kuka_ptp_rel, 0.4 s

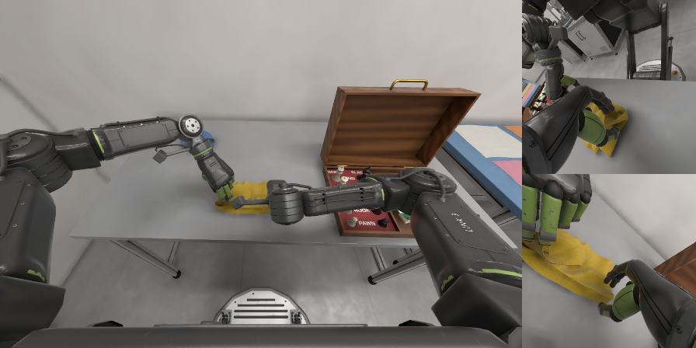R joints 70 26 -92 126 28 -98 97, 404 -38 35, 7 -1 -100, 100 -1 7, 38, tips 15 20 124, 24 74 125, 6 73 125, -10 40 66, -22 39 60. L joints 91 38 -104 86 129 -77 -96, 428 136 56, 0 0 -100, 71 71 0, 31, tips 15 -24 124, 24 -70 125, 6 -70 125, -10 -41 65, -21 -39 59. Torso joints 344. Base. Head 0 49. Camera 101 1 530, 66 0 -75, 0 -100 0

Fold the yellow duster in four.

R: PTP_REL {A1 -1.31, A2 -0.11, A3 -1.23, A4 -0.96, A5 -1.96, A6 1.07, A7 0.34}
L: PTP_REL {A1 -1.13, A2 -0.84, A3 -0.87, A4 -1.12, A5 -0.29, A6 0.85, A7 -1.44}
L: GRIP(31.4)
